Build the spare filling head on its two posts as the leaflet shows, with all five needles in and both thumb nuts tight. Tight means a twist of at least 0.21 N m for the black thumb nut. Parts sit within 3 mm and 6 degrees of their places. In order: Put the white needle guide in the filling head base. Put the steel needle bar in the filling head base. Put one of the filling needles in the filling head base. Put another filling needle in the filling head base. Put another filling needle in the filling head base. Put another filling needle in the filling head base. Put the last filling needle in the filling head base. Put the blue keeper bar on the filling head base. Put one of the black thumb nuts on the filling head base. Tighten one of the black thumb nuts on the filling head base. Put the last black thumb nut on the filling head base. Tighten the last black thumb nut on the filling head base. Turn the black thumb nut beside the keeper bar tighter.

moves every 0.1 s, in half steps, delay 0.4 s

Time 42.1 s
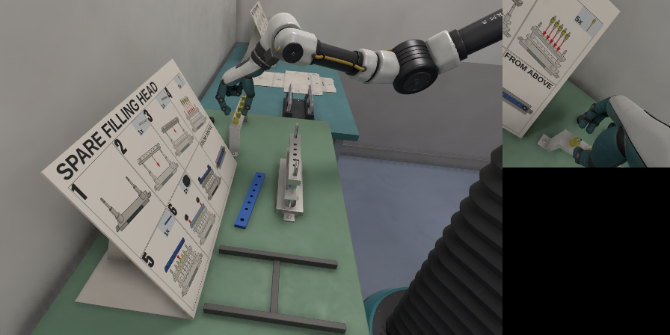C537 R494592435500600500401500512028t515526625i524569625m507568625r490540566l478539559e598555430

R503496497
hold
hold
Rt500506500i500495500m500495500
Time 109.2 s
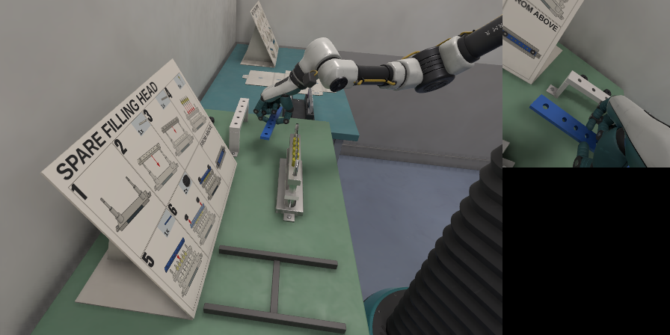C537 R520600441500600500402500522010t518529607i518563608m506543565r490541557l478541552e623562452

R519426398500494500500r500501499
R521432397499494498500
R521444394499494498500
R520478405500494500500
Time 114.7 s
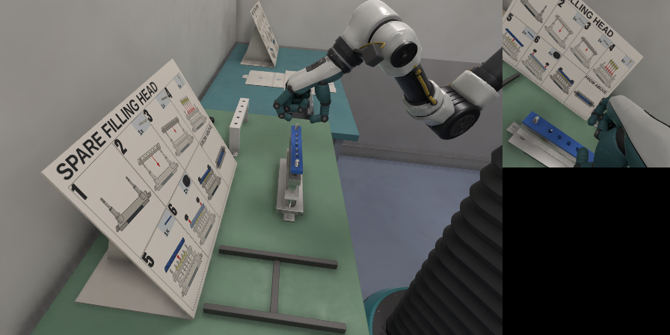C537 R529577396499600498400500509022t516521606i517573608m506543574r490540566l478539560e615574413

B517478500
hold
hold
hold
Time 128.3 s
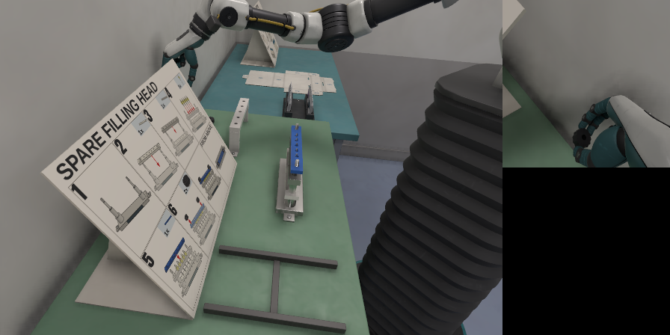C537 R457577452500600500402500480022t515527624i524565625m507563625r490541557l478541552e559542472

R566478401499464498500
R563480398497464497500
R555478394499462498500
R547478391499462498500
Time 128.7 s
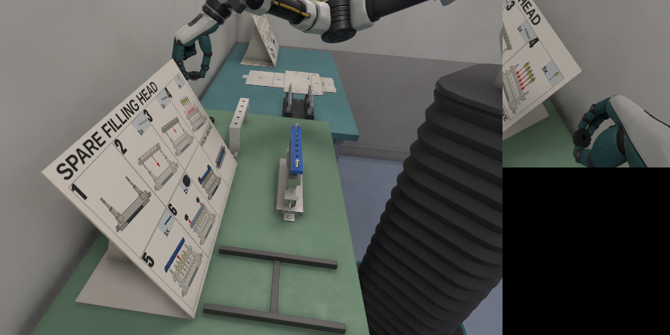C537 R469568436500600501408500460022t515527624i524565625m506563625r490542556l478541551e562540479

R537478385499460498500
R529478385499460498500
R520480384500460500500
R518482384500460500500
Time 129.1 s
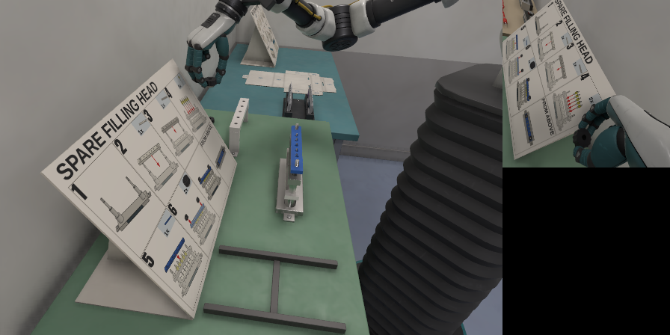C537 R481564416500600500421500439022t515527624i524565625m506563625r490542556l478542551e561547471

R515500393499464498500
R513528416500472500500
R509548445500482500500
R507546474
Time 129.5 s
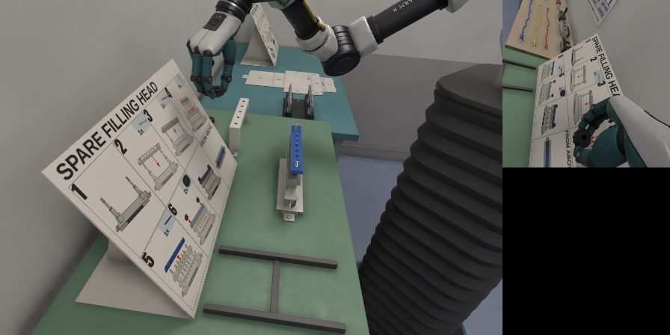C537 R485561393501600500441500419022t515527624i524565625m506563625r490542556l478542551e557554445

R505532493498498501500
hold
hold
R502496499500500500500
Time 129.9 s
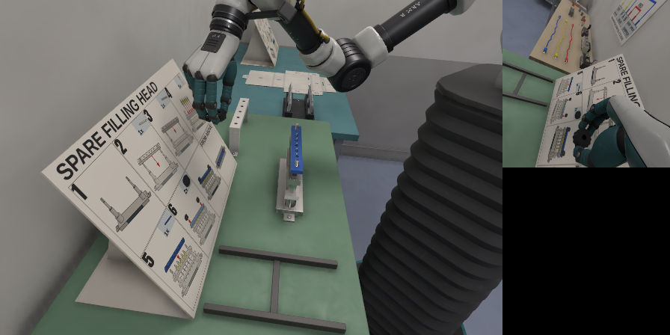C537 R487569380502600500453501412022t515527624i524565625m506563625r490542556l478542551e559557432

R503496497
hold
B493500500
B480499500
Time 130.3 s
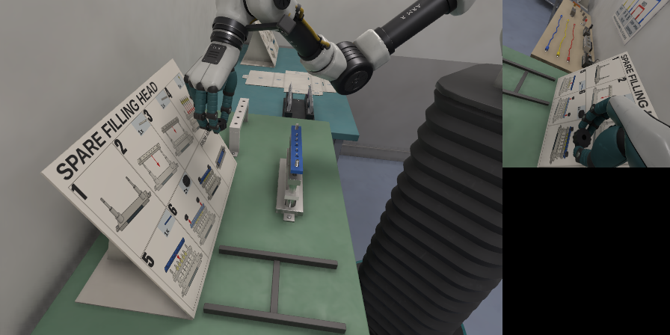C537 R487571380501600500453500412022t515527624i524565625m506563625r490542556l478542551e560558432

B466499501
B455499501
B446499501
B440499501
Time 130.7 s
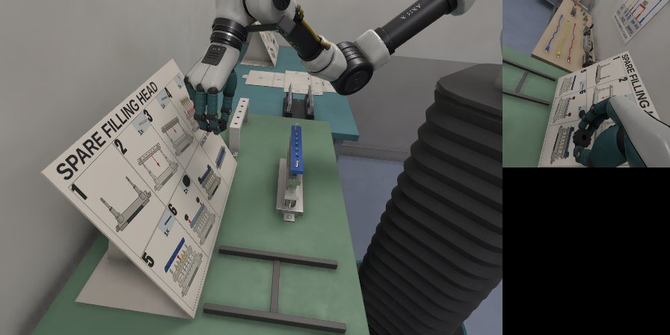C537 R488572381502600500453501411022t515527624i524565625m506563625r490542556l478542551e563558435

B436498501
B439498501
B444499501
B453499501
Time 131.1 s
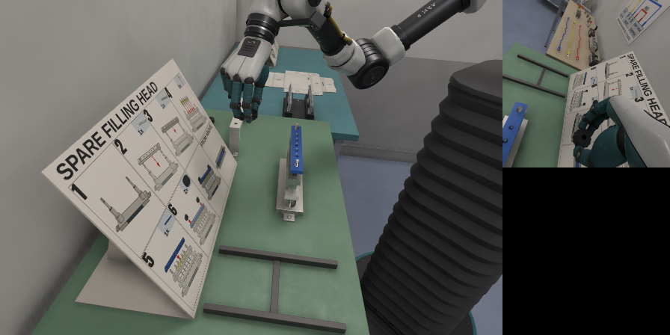C537 R507571396501600500454500411022t515527624i524565625m506563625r490542556l478542551e580558449

B464499501
B476499501
B490500500
Rt499514496m500491496r500501500
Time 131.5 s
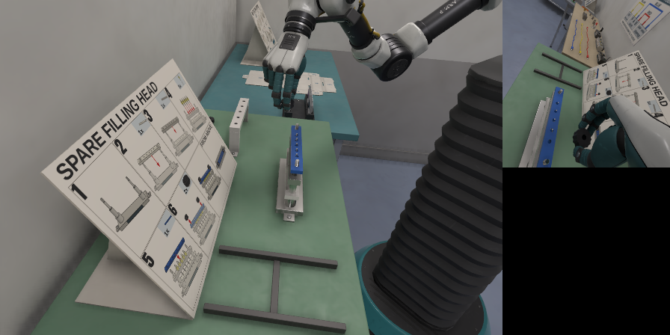C537 R527570411501600499454500411022t515527624i524565625m506563625r490542556l478542551e598558463

hold
hold
hold
hold
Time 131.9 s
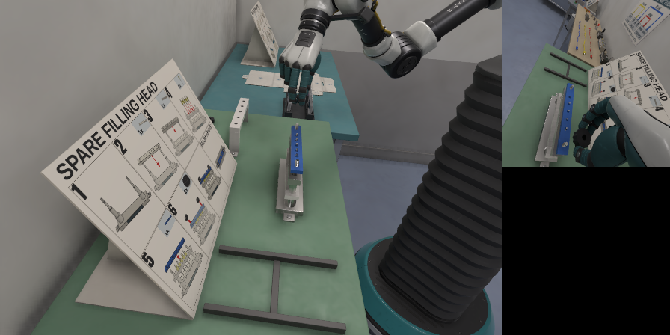C537 R531571414501600499454500411022t515527624i524565625m506563625r490542556l478542551e603558466

hold
hold
hold
R506510498501500502500t501514497
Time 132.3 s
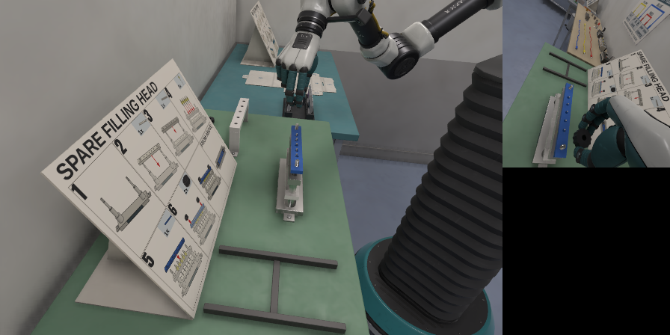C537 R530571414501600500454500411022t514527624i524565625m506563625r490543556l478542551e603558467

R510522499
R511528501500498503500
R508522501500494503500
R506512501501470502500
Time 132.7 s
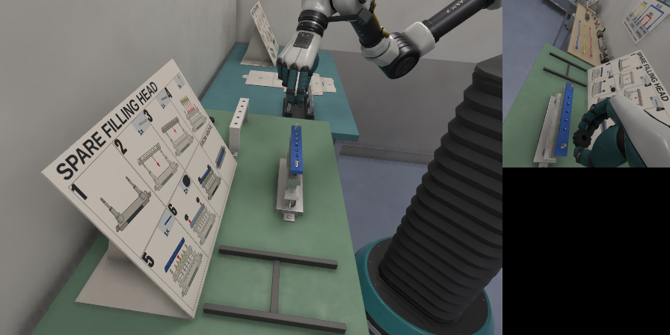C537 R530572414501600500454500411022t514527624i524565625m506563625r490543556l478542551e603558467

R504504499500450500500
R500496500500458500500
hold
hold
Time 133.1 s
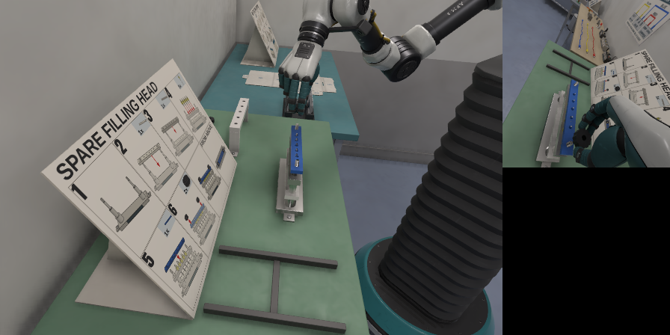C537 R532577414500600500461500408022t515526625i524565625m506562625r490543556l478542551e605560468

R506496501
hold
R503502500
R502514499498500501500
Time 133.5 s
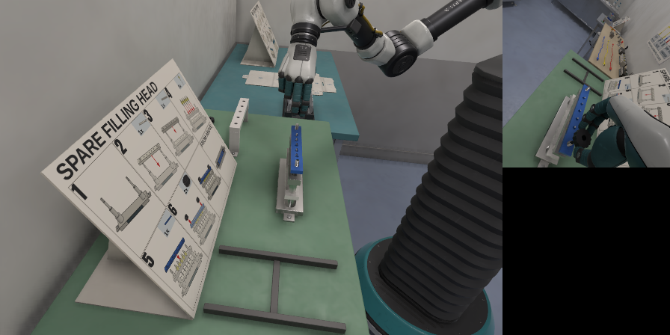C537 R531577414500600500479500402022t515526625i524565625m506562625r490543556l478542551e602557467

R503524500
R504526499500500503500
R504522499500506503500
R504518499500518503500
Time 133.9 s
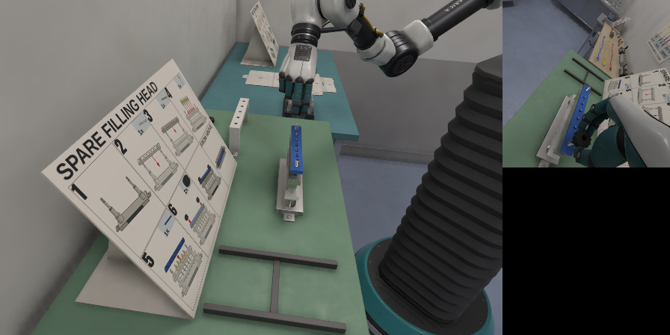C537 R532578414500600500479500402022t515526625i524565625m506562625r490543556l478542551e602557468

R503512500500520500500
R503506500500512500500t502515497i498494499
hold
hold
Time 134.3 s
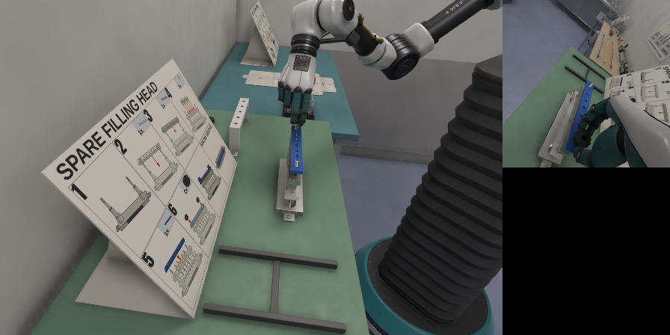C537 R532584414498600500474499403022t515526625i524565625m506562625r490543556l478542551e605560469

Rt501512496i499495498m500493497
hold
hold
R504500499t500511498i500495499
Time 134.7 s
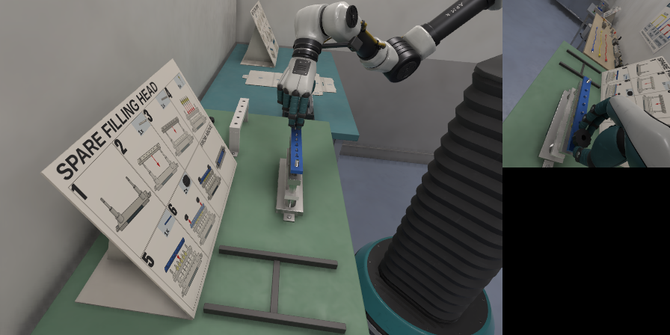C537 R531585414499600500469499405022t516527625i523565625m506562625r490543556l478542551e606561469

R504504499t500510498m500494498
R504506499i500496499
Rt500512497i499495499
Rt501513497m500492497
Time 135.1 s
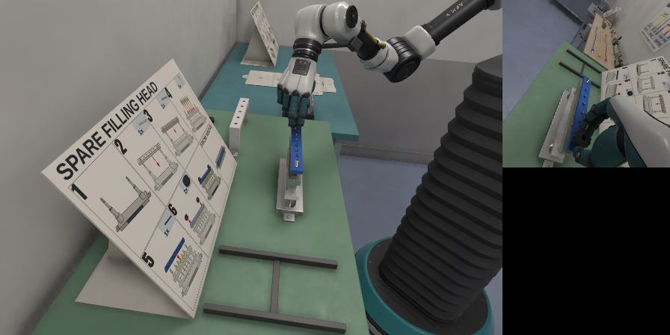C537 R531585414499600500469499405023t516526624i523565625m506562625r490543556l478542551e606561469

R506496501t501515497i499494499
hold
R506498501500522500500
R504498499500562500500m499491496
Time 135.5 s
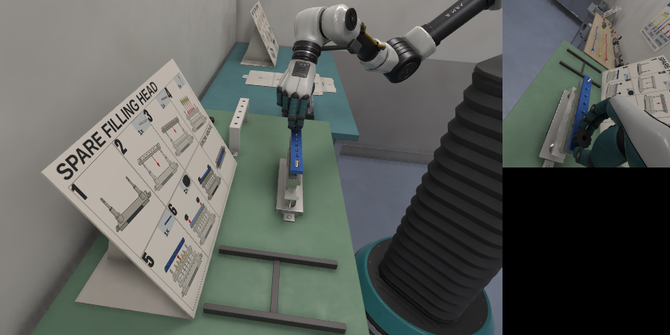C537 R531586414498600500469499405022t515527624i523565625m507563625r490543556l478542551e606561469

R504498499500594500500
R504498499497606500500
R504498499498608501500
R504498499500608500500t503514496i499494498
R503498497500610500500
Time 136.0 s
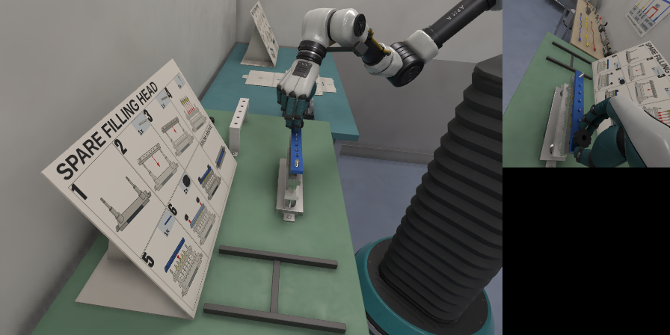C537 R531586414499600500438499422022t514527625i523565625m506563625r490543556l478542551e612566467

R503498497500610500500
R503498497500610500500
R503498497500610500500
R503498497500610500500
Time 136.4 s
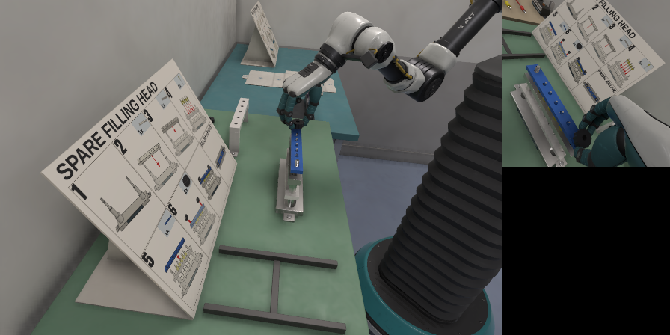C537 R531586414499600499401499484022t514527625i523565625m506563625r490543556l478542551e621570452

R503498497500610500500
R502498496500608500500
R502498496500606500500
R503496497500586500500
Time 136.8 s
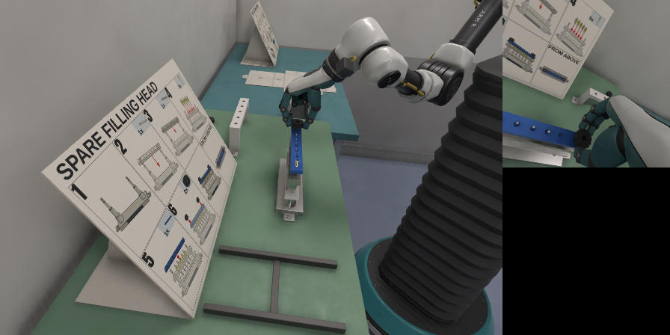C537 R532586415499600499417500555022t514527624i523565625m506563625r490543556l478542551e620564437

R503496497500550500500
hold
hold
hold
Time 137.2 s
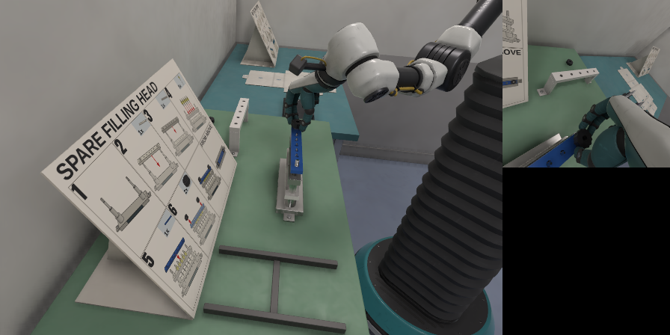C537 R532586414499600500471500596022t514527624i523565625m506563625r490543556l478542551e610549427

R500496497500498500500t502508498i500497499m500495498
Rt500501500i500499500m500499500
R500496497498496501500t500498500i500502500m500502500
R500496497498490501500t500496500i500504500m500504500
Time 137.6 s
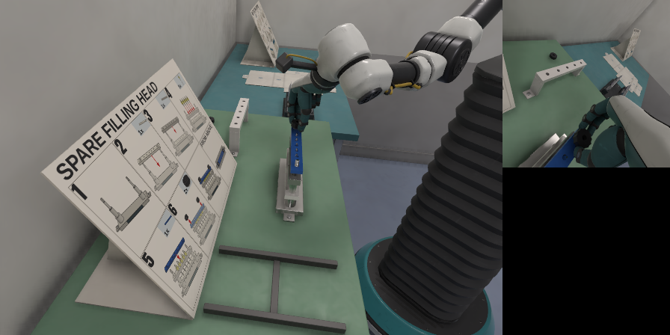C537 R532586414499600500478500598022t514527624i523565625m506563625r490543556l478542551e609547426

R502498499500458500500
R502498499501422502500
R504496499501398502500i499500500m500501500
R506494501501386502500i500499500
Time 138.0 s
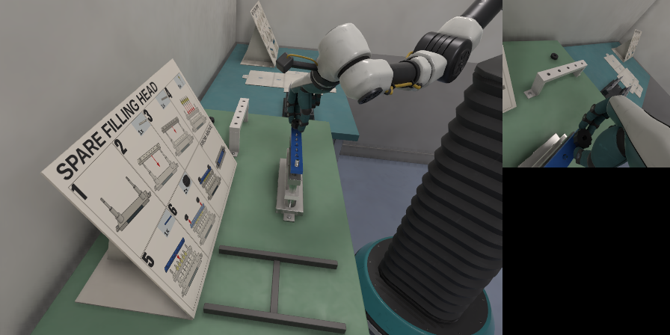C537 R532586414499600500475500597027t514524624i523567625m506566625r490543556l478542551e610548427

R504496502501382502500
R501498502501380502500
R500496500501380502500i500501500m500502500r500500503l500499501
R502496499501380502500t501500500r500499504l501498505
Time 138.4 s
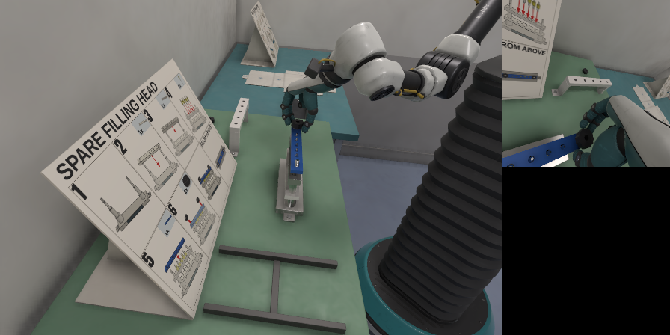C537 R532586414499600499423500564031t514522624i523569625m506568625r490543556l478542551e619562435

R503496500501380502500t501501500i500502500r501496505l500499504
R504496499500380500500r500498505l501499506
R504494499500382500500r500501504
R503496500500380500500r500501503l501499504
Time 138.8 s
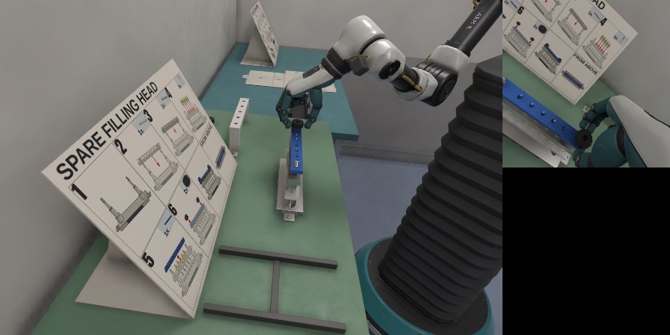C537 R531586414499600500401499487032t514522624i523569625m506570625r490543559l478540552e622570451

R502496499502380499500r500500502l500500502
R502494499500384497500
R502494499500390497500r500499501
R501494502499396498500
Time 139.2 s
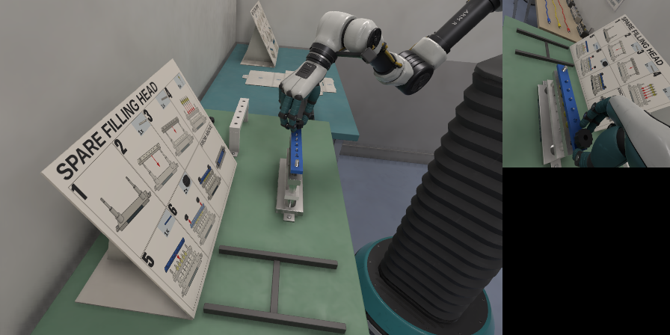C537 R532587414498600501442499418032t515523624i523570625m506570625r490541564l479539558e612566467

R503494500499410498500
R504492499499444498500
hold
hold
